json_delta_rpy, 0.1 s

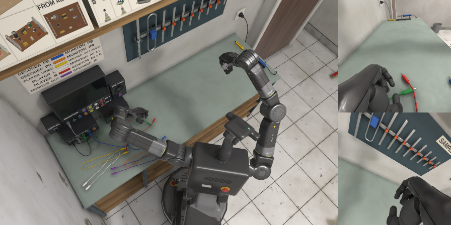R 501 59 527, 0 0 -100, 87 50 0, 8, tips 18 31 106, 18 64 108, 7 43 74, -10 40 66, -22 39 60. L 359 459 35, -20 -47 -86, -92 40 0, 8, tips 18 -30 106, 18 -63 108, 6 -43 74, -10 -40 66, -21 -39 59. Base. Camera -344 288 1604, 45 1 -89, 15 -99 6

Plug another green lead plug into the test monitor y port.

{"right": {"grip": 0.09}, "left": {"position": {"x": -0.2, "y": -0.6, "z": -0.3}, "rotation": {"roll": 0.0, "pitch": -0.1, "yaw": 0.2}, "grip": 0.09}}
